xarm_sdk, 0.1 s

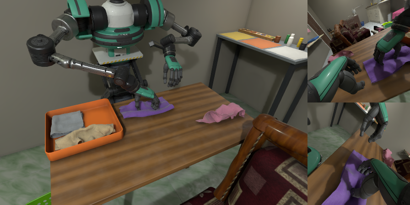R 475 -31 16, 1 1 -100, 5 100 1, 56, tips 15 11 125, 21 82 125, 4 82 125, -13 83 122, -27 84 109. L 424 116 87, 10 -26 -96, -99 0 -11, 29, tips 15 -25 124, 21 -69 125, 4 -69 125, -13 -70 122, -27 -72 109. Base. Camera 1140 -333 541, -73 38 -56, 46 89 1
right.set_servo_cartesian([475.1, -31.2, 15.8, 179.4, 0.5, 177.0])
right.set_gripper_position(498)
right.move_thumb(15.4, 10.9, 124.6)
right.move_index(20.8, 82.1, 125.5)
right.move_middle(4.3, 82.2, 125.5)
right.move_ring(-12.6, 82.8, 121.8)
right.move_little(-27.2, 84.5, 108.8)
left.set_servo_cartesian([423.9, 115.8, 87.0, -173.7, -14.9, -91.4])
left.set_gripper_position(258)
left.move_thumb(14.8, -25.0, 123.9)
left.move_index(20.8, -69.0, 125.1)
left.move_middle(3.9, -69.2, 125.1)
left.move_ring(-12.8, -69.9, 121.6)
left.move_little(-27.4, -71.9, 109.4)
base.move(0.0, 0.0, 0.0)

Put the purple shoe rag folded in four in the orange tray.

right.set_servo_cartesian([474.8, -32.0, 12.4, 179.4, 0.5, 177.0])
right.set_gripper_position(476)
right.move_thumb(15.4, 12.9, 124.6)
right.move_index(20.9, 80.1, 125.5)
right.move_middle(4.3, 80.2, 125.5)
right.move_ring(-12.6, 80.8, 121.8)
right.move_little(-27.2, 82.5, 108.8)
left.set_servo_cartesian([423.9, 115.6, 87.0, -173.7, -14.9, -91.4])
left.set_gripper_position(260)
left.move_thumb(14.9, -25.6, 123.9)
left.move_index(20.8, -69.1, 125.1)
left.move_middle(3.9, -69.7, 125.1)
left.move_ring(-12.8, -70.0, 121.6)
left.move_little(-27.4, -72.2, 109.4)
